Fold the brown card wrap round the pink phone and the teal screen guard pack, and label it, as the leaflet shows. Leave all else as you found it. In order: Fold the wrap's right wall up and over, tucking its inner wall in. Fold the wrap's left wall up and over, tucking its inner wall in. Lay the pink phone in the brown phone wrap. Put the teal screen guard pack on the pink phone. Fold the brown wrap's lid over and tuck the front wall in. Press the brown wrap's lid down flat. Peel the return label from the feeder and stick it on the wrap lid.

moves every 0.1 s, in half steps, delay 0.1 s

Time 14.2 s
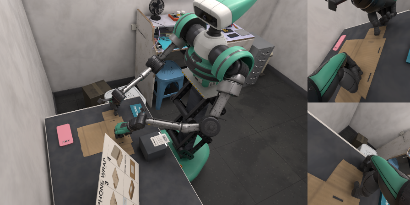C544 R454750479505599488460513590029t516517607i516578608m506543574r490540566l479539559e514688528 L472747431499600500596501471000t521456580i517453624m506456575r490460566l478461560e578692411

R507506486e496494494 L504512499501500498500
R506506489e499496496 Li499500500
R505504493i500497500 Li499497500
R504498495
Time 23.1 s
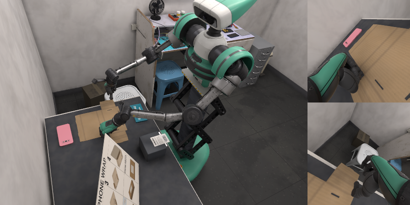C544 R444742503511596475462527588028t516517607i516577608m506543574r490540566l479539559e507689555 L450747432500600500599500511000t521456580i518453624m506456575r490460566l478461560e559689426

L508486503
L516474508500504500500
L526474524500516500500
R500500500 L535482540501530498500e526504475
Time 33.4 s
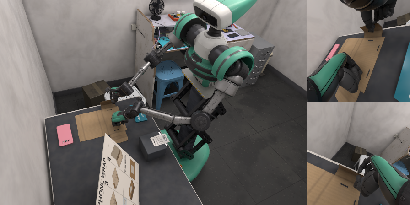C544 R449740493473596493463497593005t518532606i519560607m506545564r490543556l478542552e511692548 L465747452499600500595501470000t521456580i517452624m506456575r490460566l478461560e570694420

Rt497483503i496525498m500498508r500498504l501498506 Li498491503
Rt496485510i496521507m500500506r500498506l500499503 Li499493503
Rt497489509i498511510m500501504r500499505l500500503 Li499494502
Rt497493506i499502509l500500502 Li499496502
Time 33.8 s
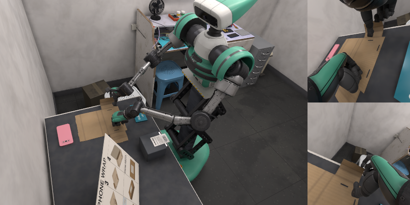C544 R449740493473596493463497593037t515513614i515587613m506544573r490540563l478540557e511692548 L465747452499600500595501470000t521456580i517452624m506456575r490460566l478461560e570694420

Li499497501
Rt500498500i501496501m500500501r500500501 Li499498501
Rt502499500r500500501l501500501 Li500499500
Rt502500500
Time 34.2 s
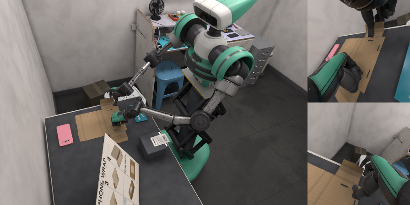C544 R449740493473596493463497593040t514509615i515585617m506544574r490540565l478540558e511692548 L465747452499600500595501470000t521456580i517453624m506456575r490460566l478461560e570694421

R496488505i500498500l500499501
R494470513l500499501 Li500500501
R490460518502496501500
R487460519502488501500i500501500 Li500502500
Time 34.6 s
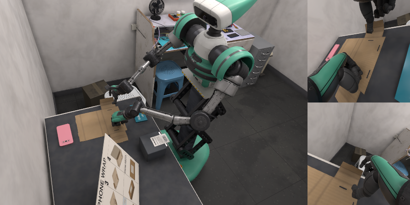C544 R448734495473596493462496592039t515510616i515583617m506544574r490540566l479539560e509691551 L465747452499600500595501470000t521456580i518454624m506456575r490460566l478461560e570694421

R485468518507470498500 Li500502499
R484480516511450498500 Li500500499
R483490511513438498500e485480569
R485496507513434498500e487476569 Li500501499
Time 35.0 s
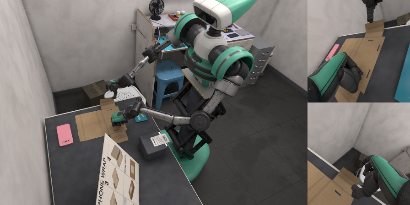C544 R445730498477597491434491574039t515510616i515584617m506544574r490540566l479539560e507688563 L465748452499600500595501470000t521456580i518455623m506456575r490460566l478461560e570694421

R483496507513434500500e492474567
R483496507513436500500e495474564 Li500500499
R485498507513436498500e496470562
R485500507513434498500 Li500499500
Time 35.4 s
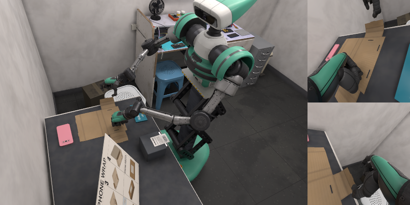C544 R442729500482598492407485533039t515510616i515584617m506544574r490540566l479539560e505682576 L465748452499600500595501470000t521457580i518456623m506456575r490460566l478461560e570694421

R483498507513434498500
R485498506513436498500 Li500498500
R485504506511436498500
R485514506511436499500 Li500497501
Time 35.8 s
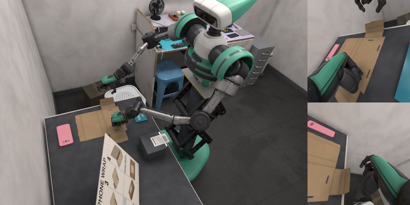C544 R440729501486599495402485484039t515510616i515584617m506544574r490540566l479539560e505676586 L465748452499600500595501470000t521457580i518455623m506456575r490460566l478461560e570694421

R489532507506460508500 Li499497501
R495550507497488516500 Li499496501
R501542503494500513500e512518502 Li499494502
R500518500e504506501
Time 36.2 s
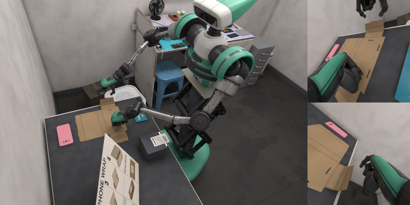C544 R438737502480598493408478467039t515510616i515584617m506544574r490540566l479539560e508676589 L465747452499600500595501470000t521456580i518455624m506456575r490460566l478461560e570694421

R498504499499502502500 Li499494502
R498502499 Li499493502
hold
Li499492502
R499510497501496498500
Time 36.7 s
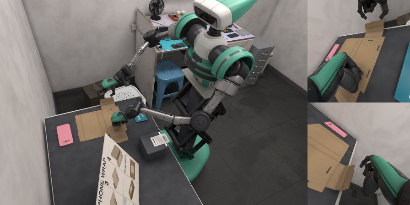C544 R438738502479597493408477468039t515510616i515584617m506544574r490540566l479539560e508677589 L465747452499600500595501470000t521456580i518454624m506456575r490460566l478461560e570694421

R499522496502490494500
R500526494503488492500
R500524494503488492500 Li498491503
R503520491499488502500
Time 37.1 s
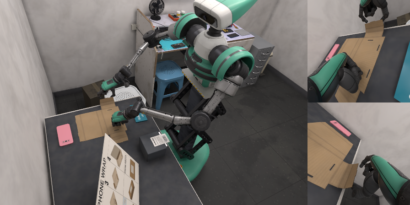C544 R439742501484598493410482461039t515510616i515584617m506544574r490540566l479539560e507677588 L465747452499600500595501470000t521456580i518454624m506456575r490460566l478461560e570694421

R506514487494488511500
R512510485489488519500 Li498490503
R512506483487490525500
R515502482485486526500
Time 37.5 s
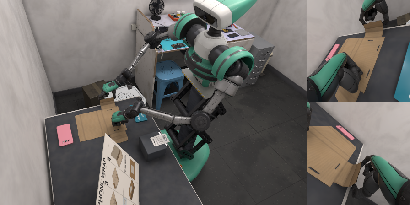C544 R440744498472595485417468455040t515510616i515584617m506544574r490540566l479539560e511681589 L465747452499600500595501470000t521456580i517453624m506456575r490460566l478461560e570694420

R514500479486480523500 Li498490503
R511502481491474514500 Li498491503
R509504480497470503500
R507504479505472493500
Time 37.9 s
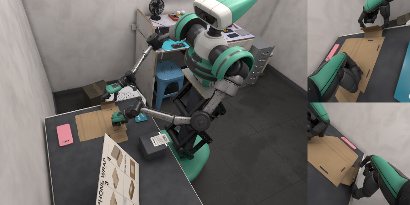C544 R443744493465590473430456444040t515510616i515585617m506544574r490540566l479539560e513682591 L465747452499600500595501470000t521456580i517453624m506456575r490460566l478461560e570694420

R505504480512474485500i501498499
R501504484517476482500 Li498490503
R501504485519478481500 Li498492503
R501506485522482480500 Li498491503
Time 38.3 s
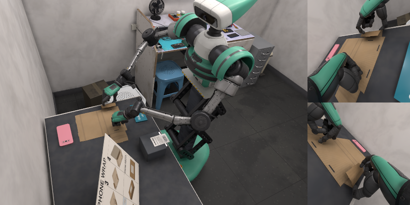C544 R445745490481596478438471428039t514509616i515584616m506544574r490540566l479539560e502670587 L465747452499600500595501470000t521456580i517453624m506456575r490460566l478461560e570694420

R501504485524484481500e442420446 Li498492502
R499502491518490485500i500500501
Li498490503
Li498489503
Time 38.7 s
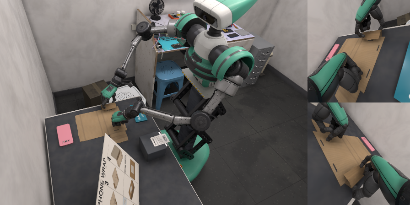C544 R445746488491599489441486420040t515509616i515584616m506544574r490540566l479539560e494659580 L465747452499600500595501470000t521456580i517454624m506456575r490460566l478461560e570694421

hold
Rt501500499i499500500 Li498489503
Li498489503
R500502494505500498500
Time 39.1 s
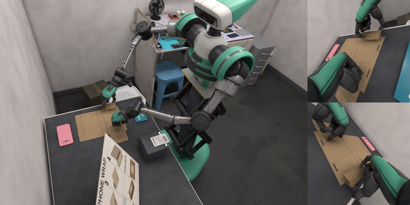C544 R445746488491599489441486420040t514509615i515584616m506544574r490540566l479539560e494659580 L465747452499600500595501470000t521456580i517453624m506456575r490460566l478461560e570694420

R500502487514496490500t502501500
R502502482518496485500
R503500480520502486500
R502500482517508487500
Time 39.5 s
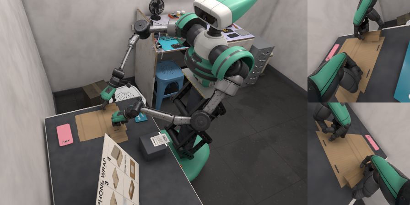C544 R447746486500600500442500419040t515509615i515584616m506544574r490540566l479539560e490653571 L465747452499600500595501470000t521456580i517453624m506456575r490460566l478461560e570694420

R501500484514510490500
R500500487511510491500
Rt503501500
R497500497503504499500 Li498490502
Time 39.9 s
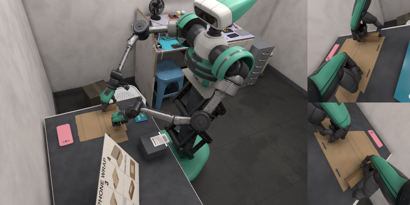C544 R447746484506600507438510422040t514509615i515584616m506544574r490540566l479539560e489652566 L465747452499600500595501470000t521456580i517453624m506456575r490460566l478461560e570694420

Ri500499501
Li498491502
Rt504502499 Li498489503
R497500501503506499500 Li498492503
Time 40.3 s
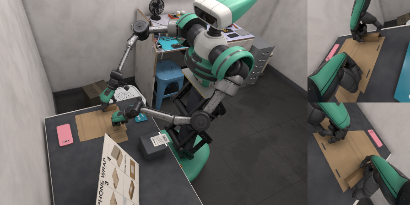C544 R447746484506600507437509423040t514509616i515584617m506544574r490540566l479539560e489652566 L465747452499600500595501470000t521456580i517452624m506456575r490460566l478461560e570694420

R496500501503510497500 Li499493503
R493502502503510497500i499500499 Li499495502
R494502504503506497500 Li499496501
R494502504503504497500 Li499497501
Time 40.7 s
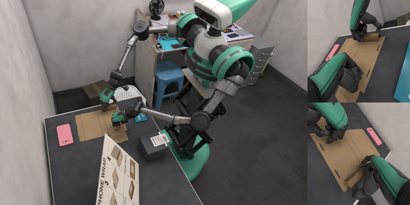C544 R447746484508599509434512426040t515510615i516584616m506544574r490540566l479539560e489652565 L465747452499600500595501470000t521456580i517453624m506456575r490460566l478461560e570694421

R494502504
R495502502503502499500t503501500 Li499497501
Ri498500500 Li500499500
hold
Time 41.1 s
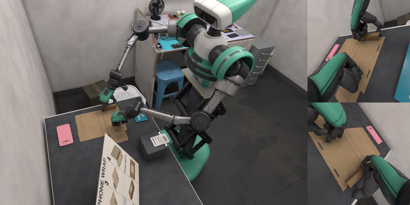C544 R446746485509599510434513426040t516509615i516584616m506544574r490540566l479539560e489652565 L465747452499600500595501470000t521456580i517453624m506456575r490460566l478461560e570694421

Li500498501
R498500499 Li500499501
R497500501500504500500e498492495 Li500500501
R495500502501506498500t502501500e498494495 Li500502499
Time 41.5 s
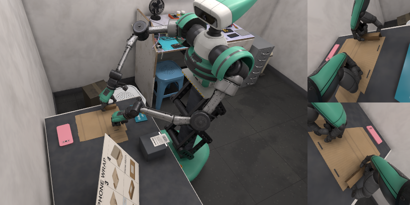C544 R446746485509599510433513427040t516509615i515584616m506544574r490540566l479539560e489652564 L465747452499600500595501470000t521456580i518454624m506456575r490460566l478461560e570694421

Li500499500
Rt501501500
hold
hold
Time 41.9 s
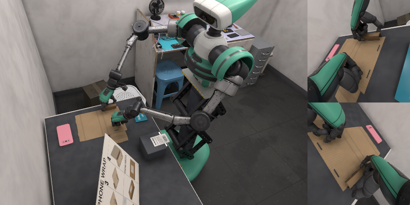C544 R446746485510599510432514428040t515509616i515584616m506544574r490540566l479539560e489651564 L465747452499600500595501470000t521456580i518454624m506456575r490460566l478461560e570694421

R500496500499488502500
R502488501499476502500 L506514500
R503474499497474501500t501501499 L504498499499502497500i500501500
R504462499497478503500t499500499 L504476499499504497500
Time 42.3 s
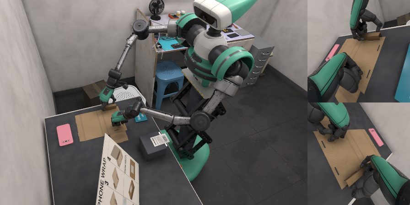C544 R447744485507599510443513419039t517510615i514584616m506544574r490540566l479539560e489650566 L465747452499600500595501469000t521456580i517453624m506456575r490460566l478461560e570694420

R504448501494484504500t499499500i501500500 L500450500i500504498
R502440505492492506500 L500434500i500499500
R501458503492496504500 L500424500
R502486501t499500500e501488504 L500422500i499496502
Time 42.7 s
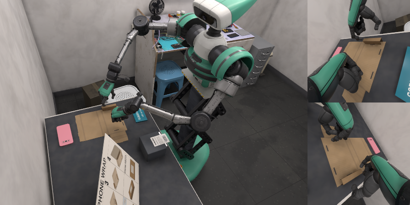C544 R447733486503600506449506414040t516509615i515584616m506544574r490540566l479539560e490646573 L465734452499600500595500468000t521456580i518454623m506456575r490460566l478461560e569692417

Re499494497 L500450500
R500500500
hold
hold
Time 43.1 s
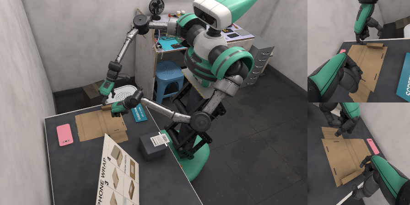C544 R447733486503600506449506414040t515509615i515584616m506544574r490540566l479539560e490645573 L465728452500600500595500468000t521456580i517452625m506456575r490460566l478461560e568690416

hold
hold
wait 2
R502500501
R502500501
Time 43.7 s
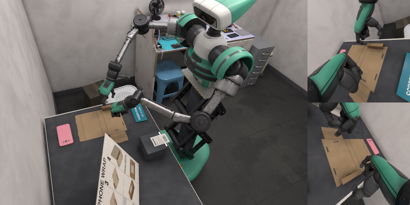C544 R447733486503600506449506414040t515509615i515584616m506544574r490540566l479539560e490645573 L465728452500600500595500468000t521456580i517452625m506456575r490460566l478461560e568690416

hold
hold
Lt500500502i500497501
Lt499501515i498483504
Lt497517537i498468504
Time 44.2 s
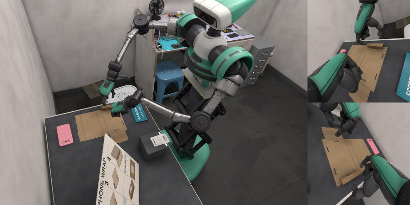C544 R447733486503600506449506414040t515509615i515584616m506544574r490540566l479539560e490645573 L465728452500600500595500468000t521456584i517447626m506456575r490460566l478461560e568690416

Lt495545541i498451499l501500500
Lt496552527
Lt497539508i500473495
Lt499519498i501487496
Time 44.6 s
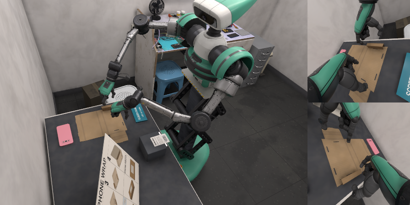C544 R447733486503600506449506414040t515509615i515584616m506544574r490540566l479539560e490645573 L465728452500600500595500468061t516505625i515401626m506456575r490460566l478461560e568690416

Lt499507498
hold
Rt501500500i500501500 Li500496499
Rt518509503i501509501m500500508r500500502 Lt500501500
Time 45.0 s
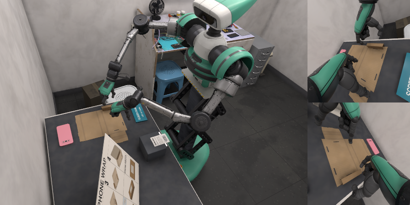C544 R447733486503600506449506414040t515510615i515584616m506544574r490540566l479539560e490645573 L465728452500600500595500468070t515512623i516398625m506456575r490460566l478462560e568690416

Rt543528498i503530499m498513535r499501521l500499507
Rt554550485i508548489m497559550r496532550l496510532
Rt540565468i508543484m498602523r493584543l486547543
Rt506567461i509528483m500591496r493601509l480578521
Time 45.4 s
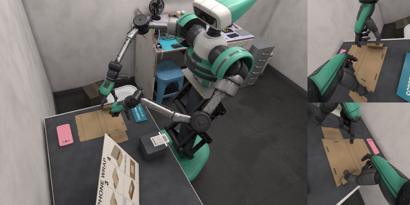C544 R447733486503600506449506414045t572554604i521630608m503598627r487570617l475549592e490645573 L465728452500600500595500468072t515512623i516395624m506456575r490460566l478462560e568690416

Rt489548469i505512490l484570497
Rt483526484i503505495m501513490l492538484
Rt490505499i497490510m500493505r500504496l500511491
Rt492486511i491459527m499452519r501478514l501495504
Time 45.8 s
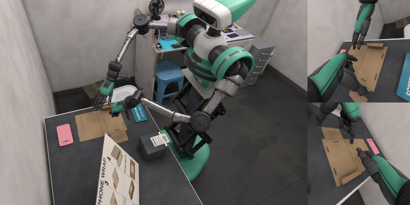C544 R447733486503600506449506414026t560602574i526640601m504646609r482642600l459618590e490645573 L465728452500600500595500468072t515512623i516395624m506456575r490460566l478462560e568690416

Rt487470514i490426528m500409498r504425514l508456514
Rt476458508i495421515m502411467r507404479l516425493
Rt469457496i499448502m504446450r506427452l516432466
Rt477472494r504471452l517467460
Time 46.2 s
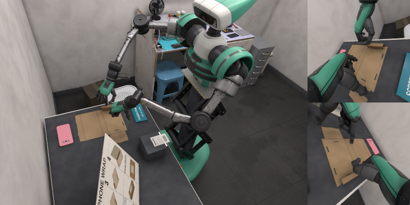C544 R447733486503600506449506414000t541568587i516564628m505551598r488553602l464553596e490645573 L465728452500600500595500468072t515512623i516395624m506456575r490460566l478462560e568690416

Rt486484495l507494478
Rt494497496i501496499m500499496l501499492
R508502494t498498499i501496499l501500495 L501500496500494500500t500497501i499503501
R536512474492494504500t498498499i500496499l500500496 L505504487503470499500t500491501i499508501
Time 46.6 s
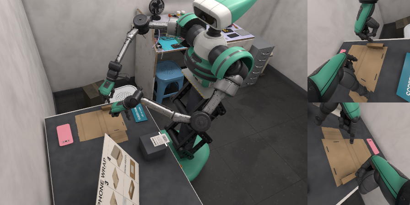C544 R448733485503600506449506414000t523546580i517550625m506543575r490541566l478538561e490646573 L465728452500600500595500470071t515512623i515395624m506456575r490460566l478462560e568690416

R557522458487490506500 L509510480503446497500t500489501i499511501
R542516470 L512512479504436495500t500488501i500512500
L512512477504432495500t500490498i500512492
L510512476503432497500t500489491i500513486e503514522
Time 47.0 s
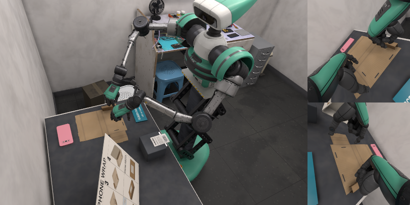C544 R455736479500600500453500412000t521544580i517548625m506543575r490541566l478538559e490648572 L468730447502600504599498514049t515498624i515411624m506456575r490460566l478462560e571695420

L508512475503432497500t500488484i501511484
L510512476504432495500t501491484i501503492
L512512477502432494500t500496491i501503495
L512512477502432494500t500499499i499500500m500500499
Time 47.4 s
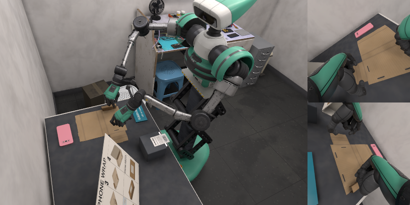C544 R455736480500600500453500412000t521544580i517548625m506543575r490541566l478538559e490648572 L470733442502600508580494560031t516485608i516421609m506456575r490460566l478462560e570697426

L510512476501432496500t500494500i501506498m500500498r500500498l500499498
L510514476501432496500t500498498i500501499m500500499r499500500l500499500
L510512476504432495500t501495498i501505498m500500499r500500499l501500499e474494531
L512512477504432495500t500502499i500498500m500500501r500500501l501500501e471490530
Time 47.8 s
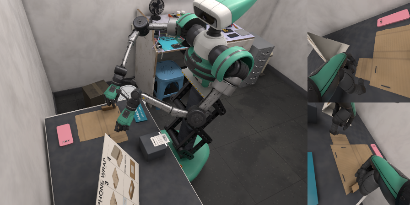C544 R455736480500600500453500412000t521544580i517548625m506543575r490541566l478538559e490648572 L472736437500599511541490591026t516482607i516425607m506456573r490460565l478461559e566698433

L510512476504432495500e468488531
R503500499 L512514477504432495500t500502500
L513512475502434494500
L512512477502434494500e465476515
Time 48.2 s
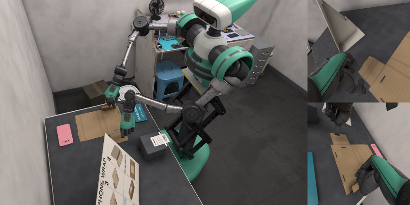C544 R455736479500600500453500412000t521544580i517548625m506543575r490541566l478538559e490648572 L475739431497599513491487599028t516483607i516423608m506456574r490460566l479461560e560695440

L511512481503440497500e466470499
L506506487503464499500e479480493
L502500494501488498500
hold
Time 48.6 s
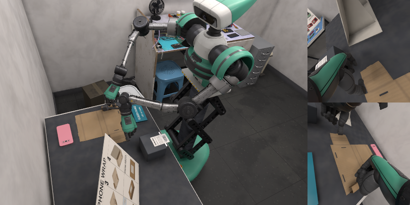C544 R455736479500600500453500412000t521544580i517548625m506543575r490541566l478538559e490648572 L476740428495599513463486592028t516483607i516423608m506456574r490460566l479461560e555691439

hold
hold
R499502502 L499502502
R501520503 L499520502
R504538501500498500500 L499538504e500500500
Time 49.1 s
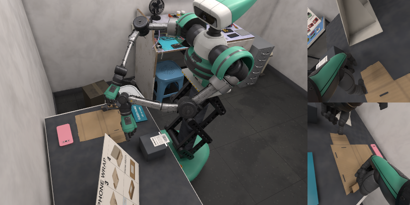C544 R455737480500600500453500412000t521544580i517548625m506543575r490541566l478538559e490649572 L476741429495599513463486592028t516483607i516423608m506456574r490460566l479461560e555691440

R504542501 L500542506e499498496
R504538501 L499536502e499498497
R502530501 L499528502e499498502
R502522501 L499520502
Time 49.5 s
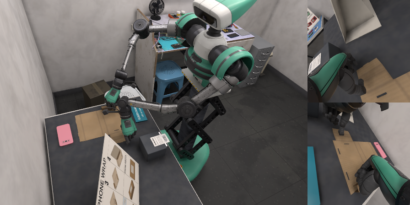C544 R456745480500600500454500411000t521544580i517548625m506543575r490541566l478538559e490653570 L476749429495599513463486592028t516483607i516423608m506456574r490460566l479461560e554690440

R499510502 L500510500
hold
R502504501500498500500
hold
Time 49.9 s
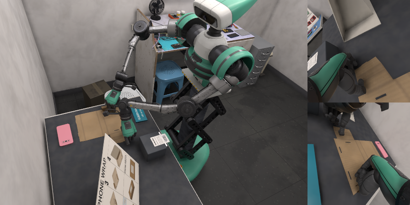C544 R456747480500600500454500411000t521544580i517548625m506543575r490541566l478538559e490654569 L476751429495599512463487592028t516483607i516424607m506456574r490460566l479461560e554690440

hold
R500512500 L499502502
R500518500i500501500 L496500505i500499502
L495500509e495494496
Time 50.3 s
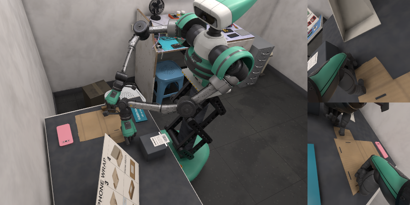C544 R456747479500600499454499411000t521544580i518545624m506543575r490541566l478538559e490654569 L476751429495599512463487592028t516483607i516423607m506456574r490460566l479461560e554690440

Ri500502501 L494502513e494492494
L493502514e494492498
L493502514e495494502
Ri499505502 Le497496501
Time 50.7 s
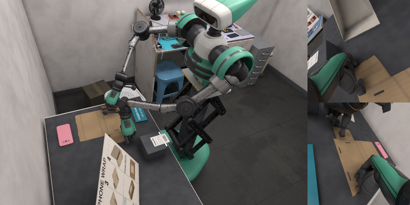C544 R455747479499600499454499411000t521544580i518544623m506543575r490541566l478538559e490654569 L475750432495599512463487592029t516483607i516422608m506456574r490460566l479461560e552688440

Ri499506502 L498502506
L498496506i500502500
Ri499506502 L497488508i500503500
Ri499507502 L495484507e499496491
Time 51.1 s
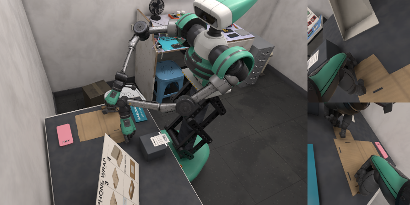C544 R455747479500600499454499411000t521544580i518545623m506543575r490541566l478538559e490654569 L475749432495599512463487592030t516483607i516420609m506456574r490460566l479461560e552688440

Ri498508502 L494482511i500505499e496494492
L493484514i500506498e496494501
R503516503 L492486518i500507498e495494507
L490490522i500509498e493492508
